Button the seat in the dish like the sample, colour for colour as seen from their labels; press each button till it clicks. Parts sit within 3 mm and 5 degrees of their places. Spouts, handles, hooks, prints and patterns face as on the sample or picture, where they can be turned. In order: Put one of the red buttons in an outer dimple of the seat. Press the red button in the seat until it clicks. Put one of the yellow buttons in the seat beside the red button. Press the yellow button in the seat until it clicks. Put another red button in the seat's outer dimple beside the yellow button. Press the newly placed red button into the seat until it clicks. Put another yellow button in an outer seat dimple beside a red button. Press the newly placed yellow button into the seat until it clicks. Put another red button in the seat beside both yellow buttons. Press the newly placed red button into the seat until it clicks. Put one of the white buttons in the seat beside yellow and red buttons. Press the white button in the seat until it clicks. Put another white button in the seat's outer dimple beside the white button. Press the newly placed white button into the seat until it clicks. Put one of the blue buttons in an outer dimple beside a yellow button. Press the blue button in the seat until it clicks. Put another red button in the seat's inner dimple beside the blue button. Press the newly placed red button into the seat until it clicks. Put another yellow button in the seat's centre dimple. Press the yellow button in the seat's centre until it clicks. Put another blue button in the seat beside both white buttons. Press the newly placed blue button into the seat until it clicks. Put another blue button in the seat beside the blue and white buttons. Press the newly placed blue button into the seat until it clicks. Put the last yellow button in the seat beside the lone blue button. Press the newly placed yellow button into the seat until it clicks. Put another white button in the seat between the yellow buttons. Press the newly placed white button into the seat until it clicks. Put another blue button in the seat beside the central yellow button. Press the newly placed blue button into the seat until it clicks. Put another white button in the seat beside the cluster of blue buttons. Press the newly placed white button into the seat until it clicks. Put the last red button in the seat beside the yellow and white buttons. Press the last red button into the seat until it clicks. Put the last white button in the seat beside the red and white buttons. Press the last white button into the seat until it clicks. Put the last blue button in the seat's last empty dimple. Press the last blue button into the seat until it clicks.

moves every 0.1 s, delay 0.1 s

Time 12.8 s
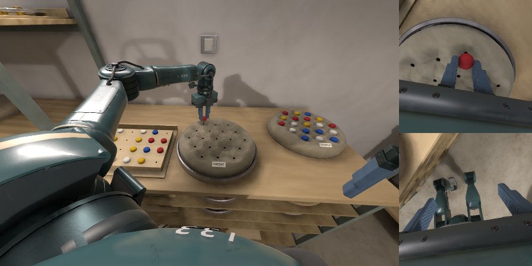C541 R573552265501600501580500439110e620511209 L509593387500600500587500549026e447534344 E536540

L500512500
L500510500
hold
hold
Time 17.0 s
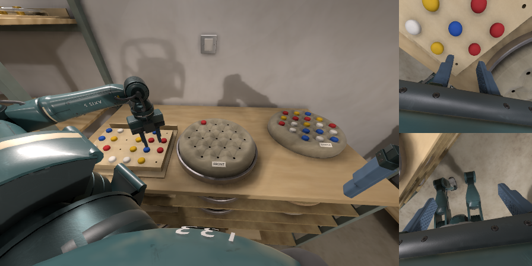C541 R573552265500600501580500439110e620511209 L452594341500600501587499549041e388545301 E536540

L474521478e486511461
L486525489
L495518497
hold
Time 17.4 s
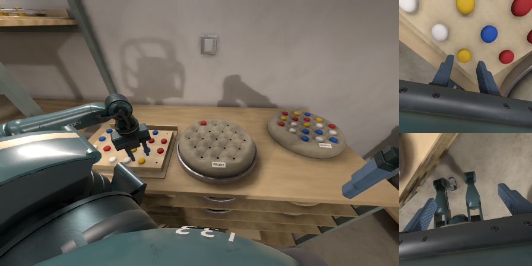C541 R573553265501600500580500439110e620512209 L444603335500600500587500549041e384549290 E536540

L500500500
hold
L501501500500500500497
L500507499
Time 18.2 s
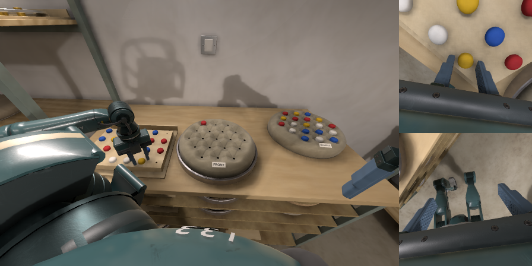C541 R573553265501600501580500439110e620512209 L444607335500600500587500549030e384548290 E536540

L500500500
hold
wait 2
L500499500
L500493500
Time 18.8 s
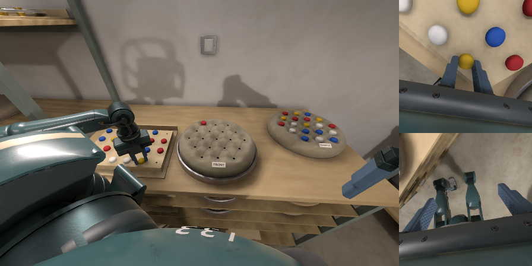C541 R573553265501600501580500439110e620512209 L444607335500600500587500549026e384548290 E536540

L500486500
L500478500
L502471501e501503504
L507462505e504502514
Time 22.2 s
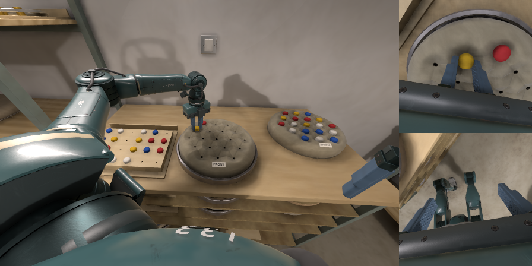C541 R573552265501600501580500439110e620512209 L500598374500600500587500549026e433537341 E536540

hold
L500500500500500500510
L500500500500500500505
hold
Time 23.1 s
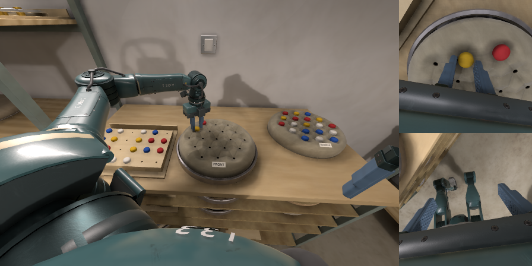C541 R573552265501600501580500439110e620512209 L500596374500600500587500549031e433536341 E536540

hold
hold
L500500500500500500483
hold
hold
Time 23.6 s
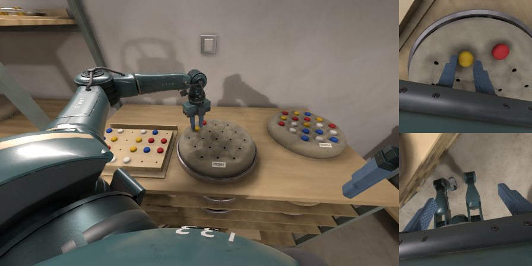C541 R573552265501600501580500439110e620512209 L500596374500600500587500549021e433536341 E536540

hold
L500503500
L500509500
L500514500
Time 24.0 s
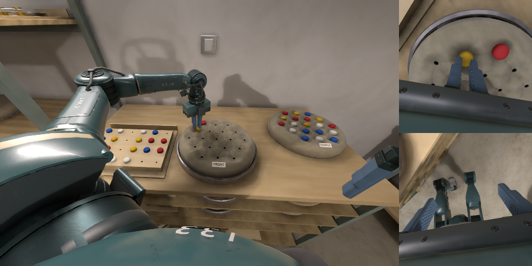C541 R573552265501600501580500439110e620512209 L500596374500600500587500549014e433536341 E536540

L500519500
L499522500
L499522500
hold
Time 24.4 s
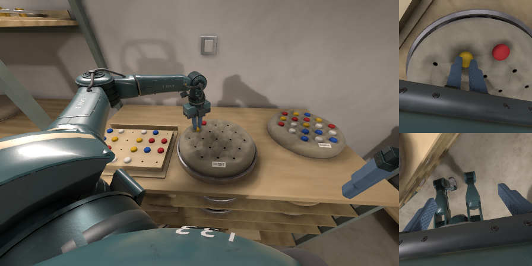C541 R573553266501600501580500439110e620512210 L501597375501600502587498549013e433537342 E536540

hold
L499508500
L497496499498500501528
L486488496
L472483491
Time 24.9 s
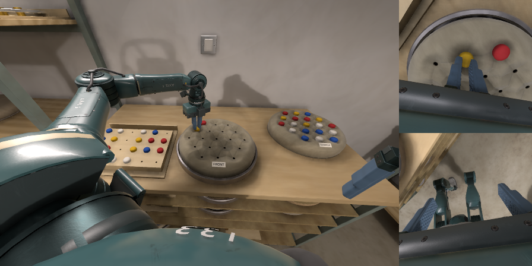C541 R573552265500600500580500439110e620511208 L499595373499600500587501549021e430536340 E536540

L460489488
L454498487
L451503487
L451505486
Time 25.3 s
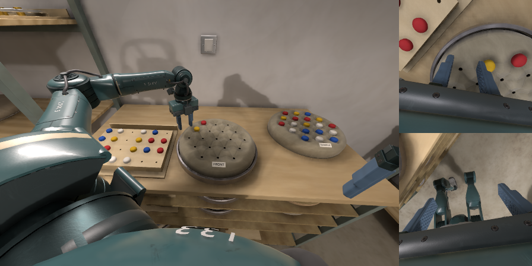C541 R573552265501600501580500439110e620511209 L482592369500600500587500549041e413538331 E536540

L453511486
L458518488
L472523492
L488522496
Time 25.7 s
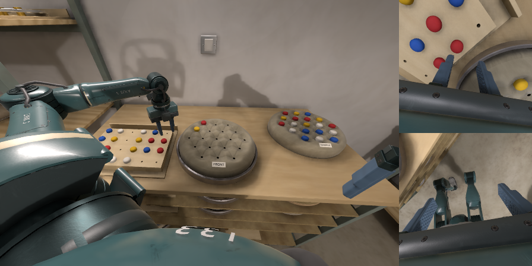C541 R573552265501600501580500439110e620512209 L463598364500600500587500549041e401540320 E536540

L497515499
hold
L500501500
hold
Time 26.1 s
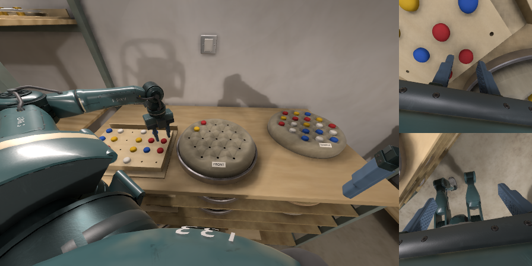C541 R573552265501600501580500439110e620512209 L462603363500600500587500549041e400541320 E536540

L500501500500500500497
L500508501
L500514501
L500512501
L500507500500500500461
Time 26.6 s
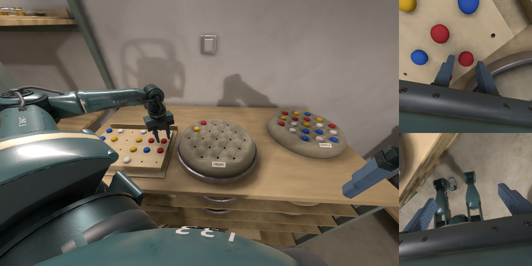C541 R573552265501600501580500439110e620512209 L462606364500600500587500549038e401541320 E536540

hold
L500500500
L500499500
hold
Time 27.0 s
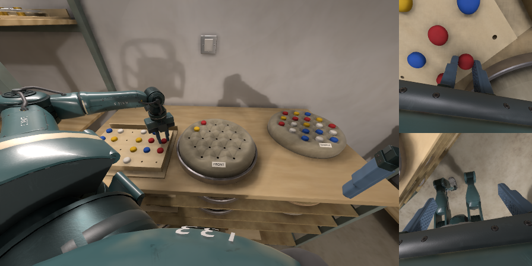C541 R573552265501600501580500439110e620512209 L461607364500600500587500549026e401541320 E536540

hold
L500499500
L500493500
L500486500
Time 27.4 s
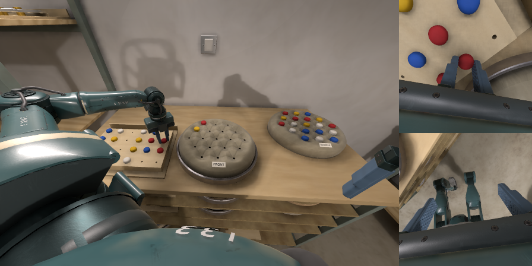C541 R573552265501600501580500439110e620512209 L461606363500600500587500549026e401541320 E536540

L500478500
L501471500
L507462500
L515459499
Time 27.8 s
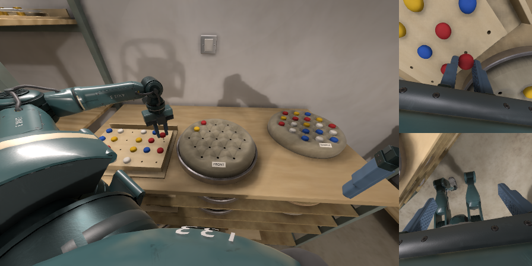C541 R573552265501600501580500439110e620512209 L462594364500600500587500549026e401540320 E536540

L530466498
L542478498e527489524
L549490498e533487527
L550498498e534488525
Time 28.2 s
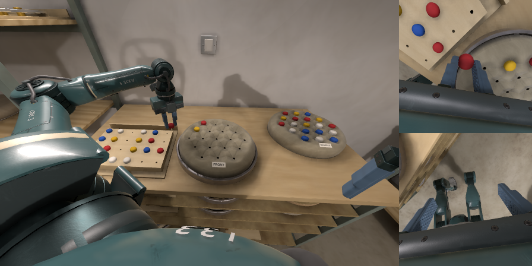C541 R573553265501600501580500439110e620512209 L478584362499600500587501549026e411536330 E536540

L540504498
L528507498
L514506499
L505502500
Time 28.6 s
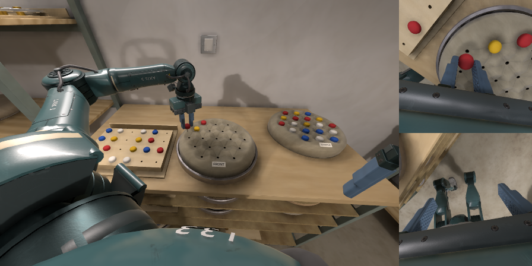C541 R573552265501600501580500439110e620511209 L491585361499600500587501549026e421534335 E536540

hold
hold
L500508499
L500515498
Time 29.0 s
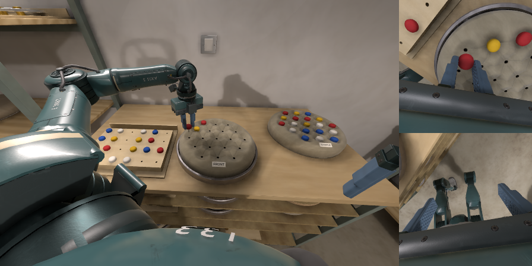C541 R573552265501600501580500439110e620511209 L491586361500600500587500549026e421534336 E536540

L500518498
L500516500
L499515500
L499513500
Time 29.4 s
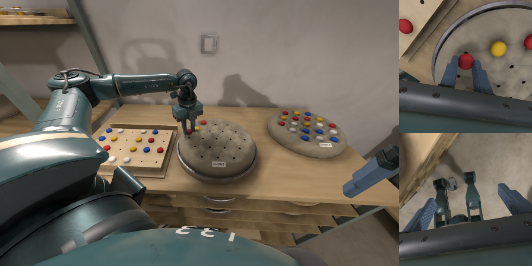C541 R573552265501600501580500439110e620511209 L491593361500600500587500549026e421536336 E536540

L500512500
L500510500
L500506500
hold
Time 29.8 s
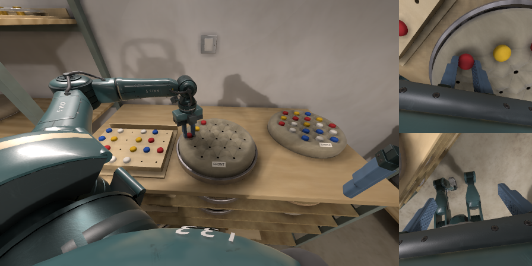C541 R573552265501600501580500439110e620511209 L491597361500600500587500549026e421537336 E536540

hold
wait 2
L500500500500500500510
L500500500500500500505
hold
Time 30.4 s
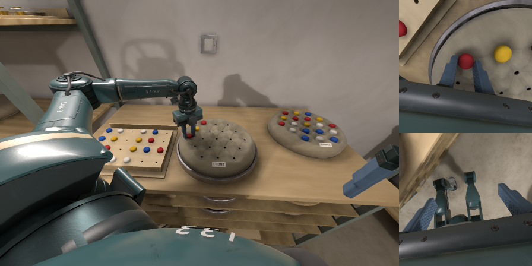C541 R573552265501600501580500439110e620511209 L491597361500600500587500549031e421537336 E536540

hold
L500499500
L500496500
L500493500
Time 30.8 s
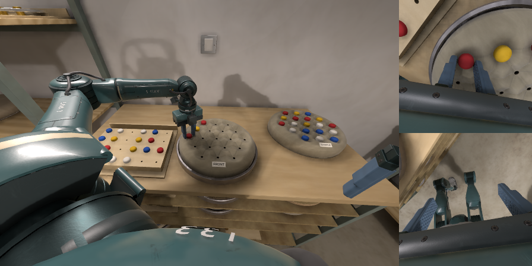C541 R573552265501600501580500439110e620511209 L491597361500600500587500549031e421537336 E536540

L500494500
hold
hold
L500500500500500500483
hold
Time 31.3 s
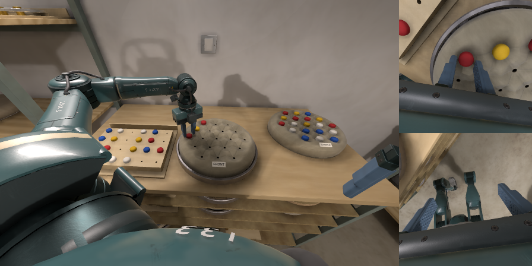C541 R573552265501600501580500439110e620511209 L491595361500600500587500549031e421537336 E536540

hold
hold
L500501500
L500506500
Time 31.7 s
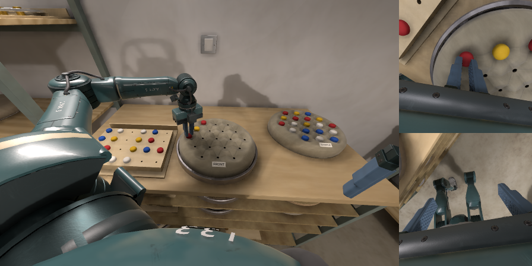C541 R573552265501600501580500439110e620511209 L491595361500600500587500549014e421537336 E536540

L500511500
L500515500
L500520500
L499521500
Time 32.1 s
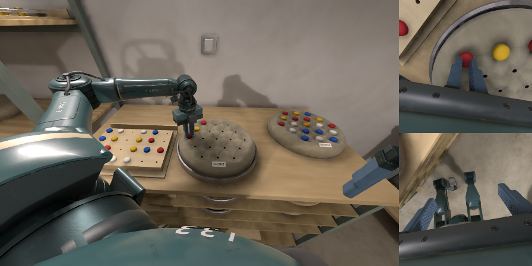C541 R573552266501600501580500439110e620512210 L492596362500600501587499549013e421537336 E536540

hold
hold
hold
L499508500
L497496500499500501529
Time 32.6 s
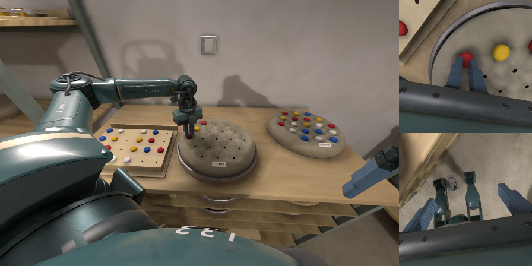C541 R573552266501600501580500439110e620512210 L492596362500600501587499549013e421537337 E536540

L486488500499500500500
L472483501
L460490502
L454497503
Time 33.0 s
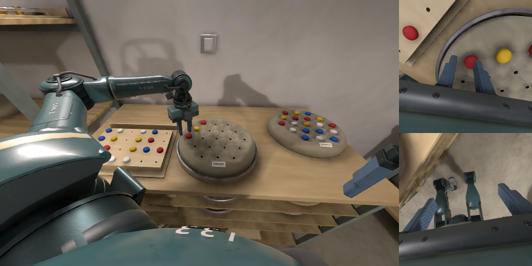C541 R573552265501600501580500439110e620511209 L483591362500600500587500549040e412537330 E536540

L451501503
L450502503
L450502503
L450501503
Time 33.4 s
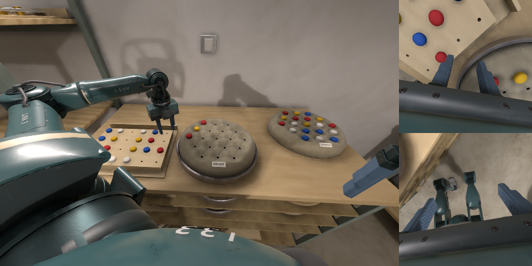C541 R573552265501600501580500439110e620511209 L463592363500600500587500549042e399540319 E536540

L450502503
L452505503e483507474
L454511503e486508476
L458517503e489508479
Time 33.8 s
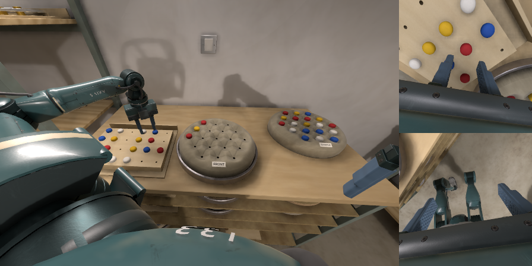C541 R573552265500600501580500439110e620511209 L442593365500600500587500549042e391542307 E536540

L473521502e493503487
L488523501
L497515500
hold
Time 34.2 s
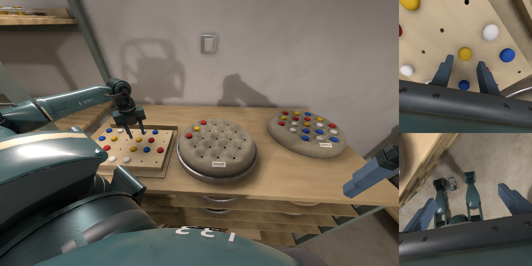C541 R573552265501600501580500439110e620511209 L432602366500600500587500549042e389544304 E536540

hold
hold
L500507501500500500497
L500514501
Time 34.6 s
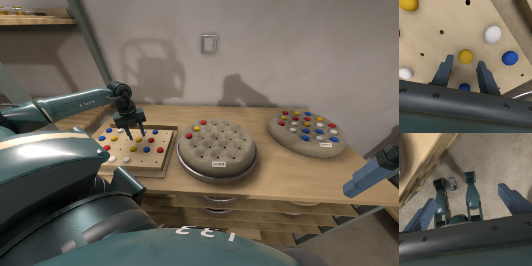C541 R573552265501600501580500439110e620511209 L432603366500600500587500549042e389543304 E536540

L499513500
L500506500500500500461
hold
hold
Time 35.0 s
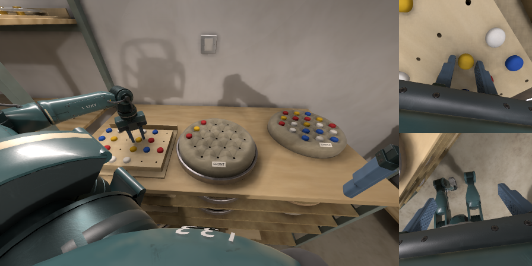C541 R573552265501600501580500439110e620511209 L432607366500600500587500549027e389543304 E536540

hold
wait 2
L500498500
L500493500
L500486500
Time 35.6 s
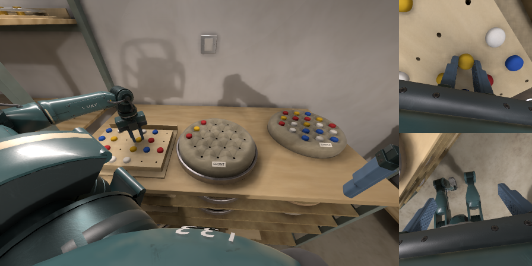C541 R573552265501600501580500439110e620511209 L432606366500600500587500549026e389543304 E536540

L500478500
L502470500
L508461502
L518457504
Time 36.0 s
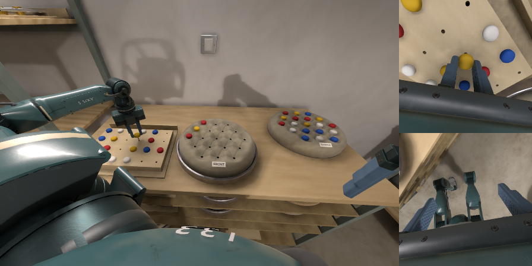C541 R573552265501600501580500439110e620511209 L432596366500600500587500549026e390543305 E536540

L533467508
L546480512
L554491513
L555498513
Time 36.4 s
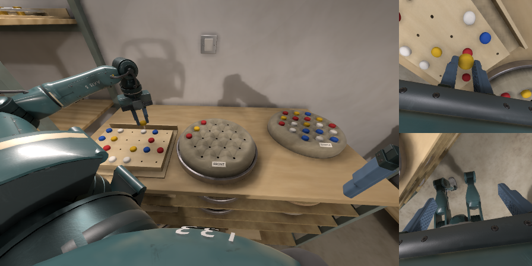C541 R573552265501600501580500439110e620511209 L448583369499600500587501549026e398540317 E536540

L556500513e533489533
L555501513e536488532
L556500513
L556500513
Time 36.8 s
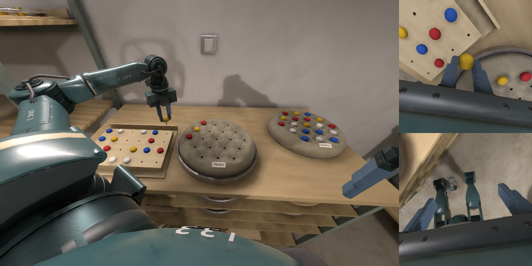C541 R573552265501600500580500439110e620512209 L471583374499600500587501549026e414536331 E536540

L556500513
L555501513
L555500513
L555500513
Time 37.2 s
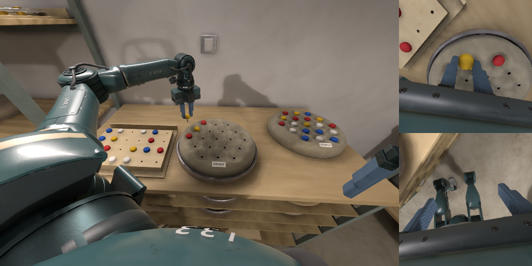C541 R573552265501600501580500439110e620511209 L495583379499600499587501549026e434533341 E536540

L555500513
L553501512
L544504510
L532507508
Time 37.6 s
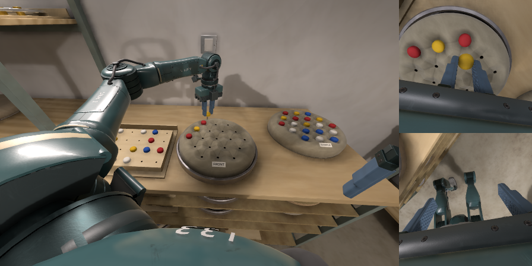C541 R573552265501600501580500439110e620511209 L518583384500600499587501549026e457533345 E536540

L516506505
hold
hold
hold
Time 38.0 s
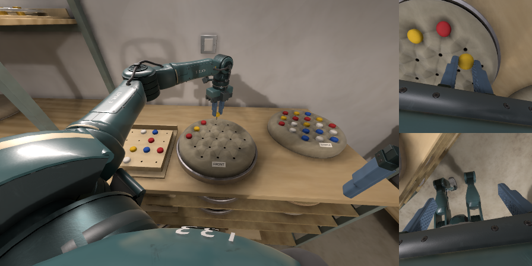C541 R573552265501600501580500439110e620511209 L525585386500600500587500549026e462534345 E536540

hold
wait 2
L499499500
hold
hold
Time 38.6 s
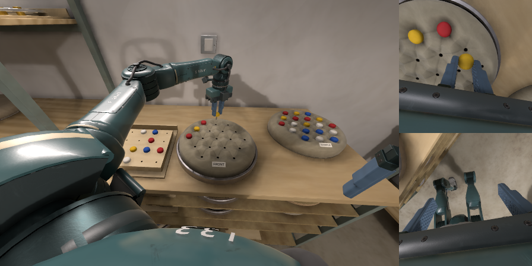C541 R573552265501600501580500439110e620511209 L524585386500600500587500549026e461533345 E536540

hold
L500507499
L501515499
L500519499e499503500
L500517500e499504500
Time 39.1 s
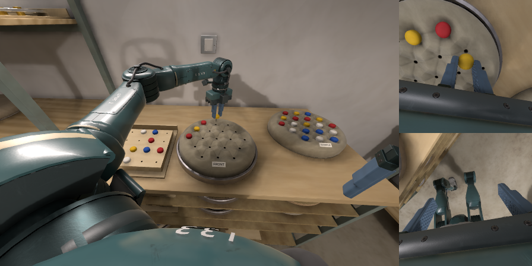C541 R573552265501600501580500439110e620511209 L524590385500600500587500549026e461535345 E536540

L500514500e499505500
L500514500
L500512500
L500510500
